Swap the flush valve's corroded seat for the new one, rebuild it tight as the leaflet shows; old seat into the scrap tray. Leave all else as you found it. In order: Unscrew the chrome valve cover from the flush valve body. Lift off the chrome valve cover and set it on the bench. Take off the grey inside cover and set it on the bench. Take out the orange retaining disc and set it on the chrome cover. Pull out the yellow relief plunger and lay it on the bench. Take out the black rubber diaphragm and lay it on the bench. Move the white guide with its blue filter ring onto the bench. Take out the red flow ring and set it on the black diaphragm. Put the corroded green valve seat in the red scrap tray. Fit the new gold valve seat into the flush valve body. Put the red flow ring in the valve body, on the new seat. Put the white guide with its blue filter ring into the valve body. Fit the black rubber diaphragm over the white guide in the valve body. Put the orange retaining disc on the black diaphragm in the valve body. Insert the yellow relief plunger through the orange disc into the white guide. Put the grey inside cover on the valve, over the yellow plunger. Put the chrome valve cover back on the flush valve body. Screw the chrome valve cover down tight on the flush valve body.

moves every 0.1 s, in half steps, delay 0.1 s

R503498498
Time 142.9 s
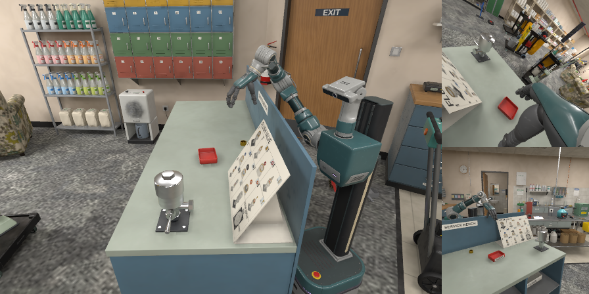C528 R523587523500600500405500467096t515488623i521606624m504606625r487607622l472604602e582580594

R503496498
R503490498e499492503
R503478498e499482503
R503468498e499472503
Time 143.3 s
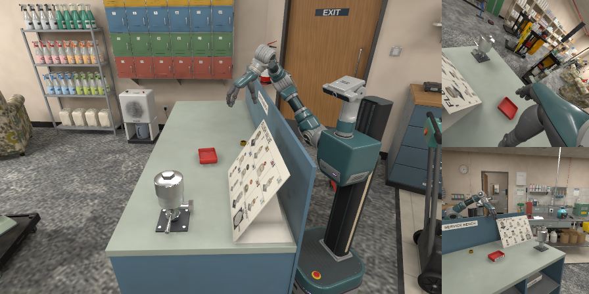C528 R523584523500600499405500467096t515488623i521606624m504606625r487607622l472604602e582578593

R503460498e499464503
R503452498e500458500
R502448499e501456497
R502452499e500460500
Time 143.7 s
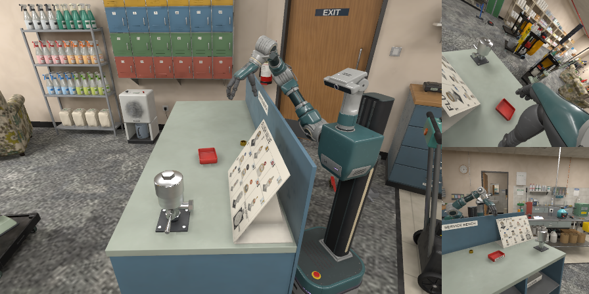C528 R523575523500600499406500467096t515488623i521606624m504606625r487607622l472604602e583569593

R503458498e499462503
R503460498e499462503
R504458500e499462503
R504458500e499462503
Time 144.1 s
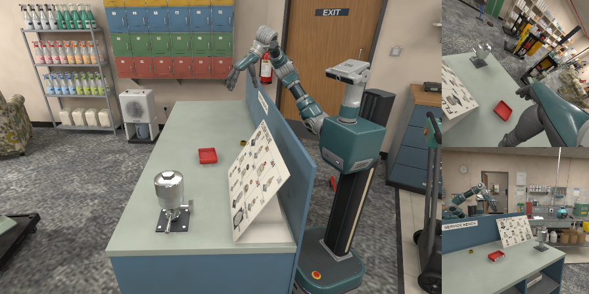C528 R523566523500600499406500467096t515488623i521606624m504606625r487607622l472604602e583560593

R503458498e499462503
R502460499e499462503
R502458499e499460503
R503456498e499458503
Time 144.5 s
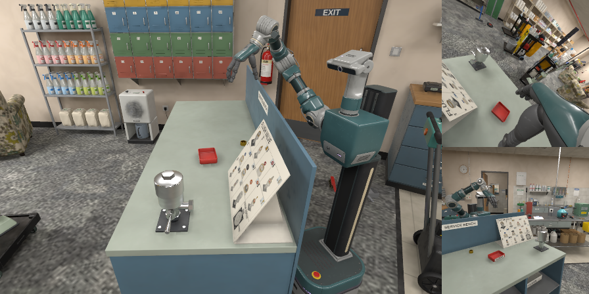C528 R523557523500600499405500467096t515488623i521606624m504606625r487607622l472604602e583551593

R503454498e499458503
R503456498e499458503
R503456498e499460503
R503458498e499460503
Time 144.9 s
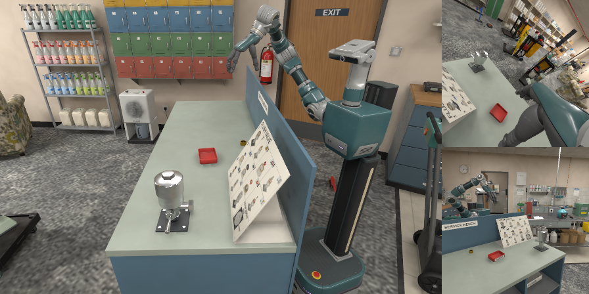C528 R523547523500600499406500467096t515488623i521606624m504606625r487607622l472604602e583541593

R503456498e499460503
R503456498e499460503
R503456498e499460503
R503458498e499460503
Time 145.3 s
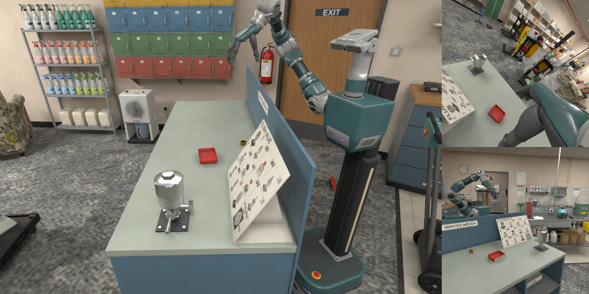C528 R523538523500600499405500467096t515488623i521606624m504606625r487607622l472604602e583532593

R503458498e499460503
R503462498e499462505
R503470498e498468508
R503482498e500480507
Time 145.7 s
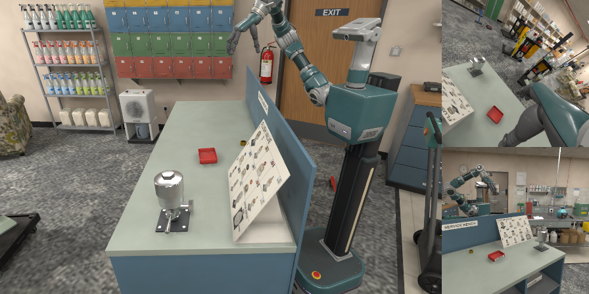C528 R523530523500600499405500467096t515488623i521606624m504606625r487607622l472604602e582523593

R504492500
hold
R503496498
hold
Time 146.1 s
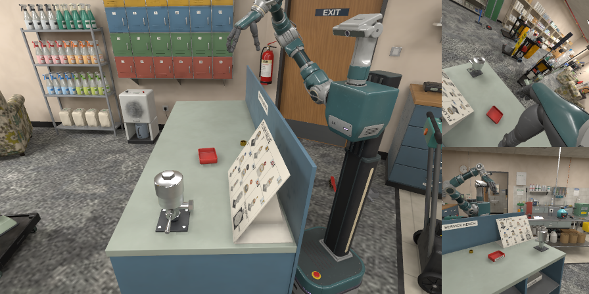C528 R523529523500600499405500467096t515488623i521606624m504606625r487607622l472604602e583522594

hold
hold
B500502499
B500505496
B500509493
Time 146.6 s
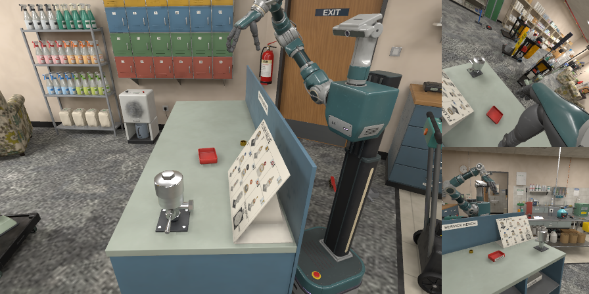C528 R523529523500600499405500468096t515488623i521606624m504606625r487607622l472604602e583522593

B499512490
B499516487
B499520484
B499524481
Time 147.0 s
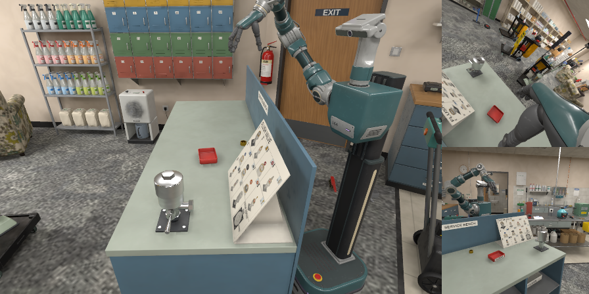C528 R526529521500600499404500471096t515488623i521606624m504606625r487607622l472604602e589522589

B499527479
B499530476
B499534473
B499538470
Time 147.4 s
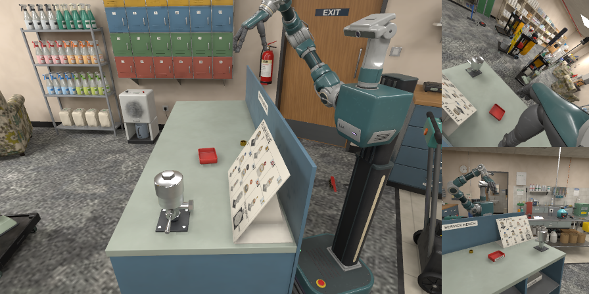C528 R531529518500600499403500477096t515488623i521606624m504606625r487607622l472604602e599522581

B499541468
B499543466
B499546463
B499550461
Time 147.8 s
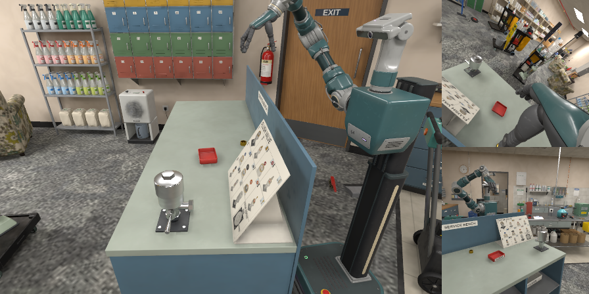C528 R538529513500600499401500487096t515488623i521606624m504606625r487607622l472604602e612522568

B499553458
B499555456
B499558454
B499560453
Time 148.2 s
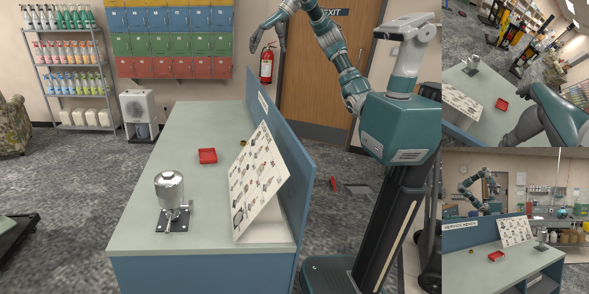C528 R546529505500600499400500500096t515488623i521606624m504606625r487607622l472604602e627522550

B499562451
B499564449
B500567447
B500569445
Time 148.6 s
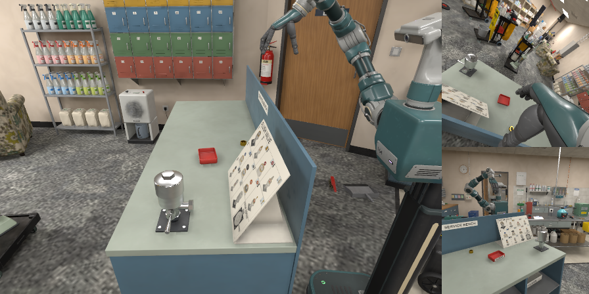C528 R555529495500600499401500515096t515488623i521606624m504606625r487607622l472604602e642522527

B500570444
B499571443
B500573442
B500574442
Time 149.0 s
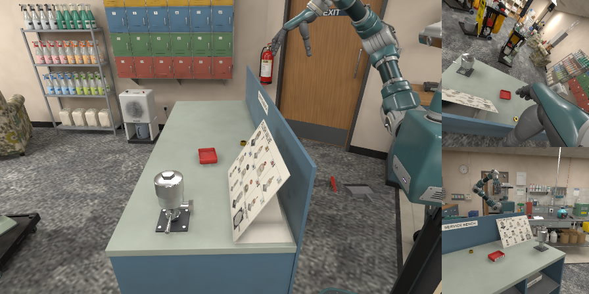C528 R562529482500600499405500531096t515488623i521606624m504606625r487607622l472604602e653522498

B500575441
B500576440
B500576439
B500576439
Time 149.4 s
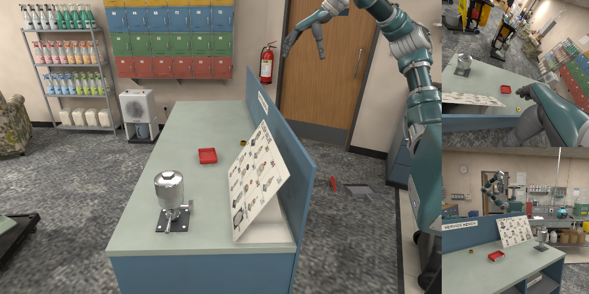C528 R568529467500600499412500548096t515488623i521606624m504606625r487607622l472604602e660522466

B500577439
B500577439
B500577439
B500576439
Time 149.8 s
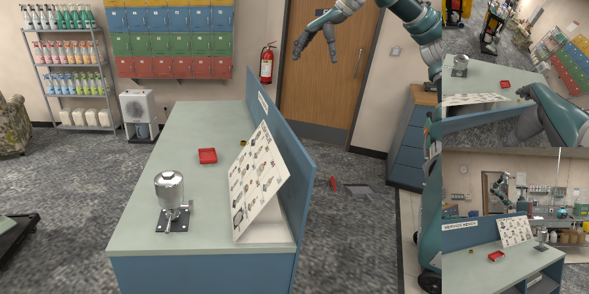C528 R570529451500600499422500563096t515488623i521606624m504606625r487607622l472604602e661522433

B500576440
B499575441
B499575441
B500574441
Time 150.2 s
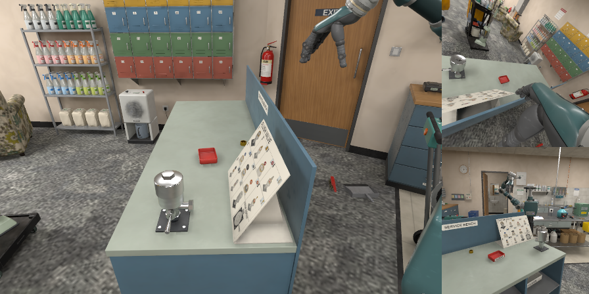C528 R570529435500600500435500576096t515488623i521606624m504606625r487607622l472604602e657522401

B500572442
B500570444
B499569446
B499568447
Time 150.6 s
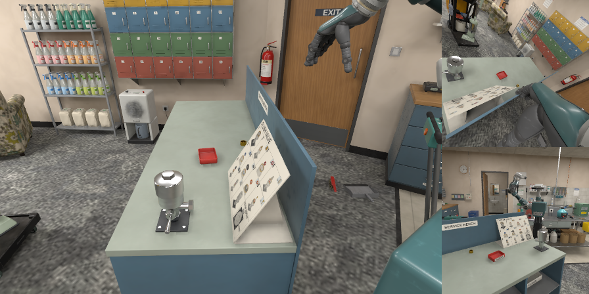C528 R567529420499600500449500586096t515488623i521606624m504606625r487607622l472604602e647522372

B499566448
B500563449
B500561451
B499559453
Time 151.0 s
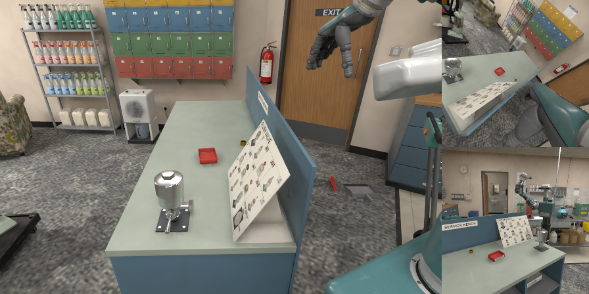C528 R562529406499600500463500593096t515488623i521606624m504606625r487607622l472604602e634522348

B499557455
B499554458
B499551460
B499548462
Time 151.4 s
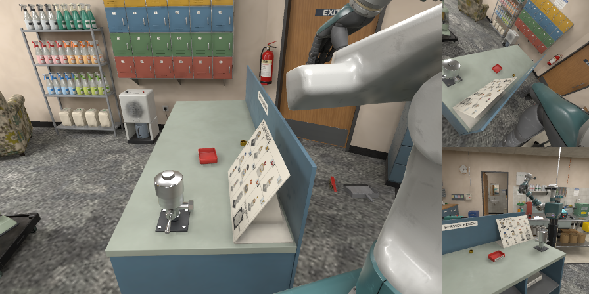C528 R556529396499600500476500597096t515488623i521606624m504606625r487607622l472604602e620522329

B499545464
B499542466
B499539469
B499535472
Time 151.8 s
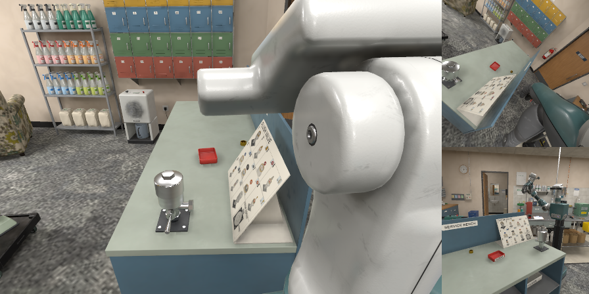C528 R551529389499600500486500599096t515488623i521606624m504606625r487607622l472604602e607522315

B499532475
B499529477
B499525480
B499521483
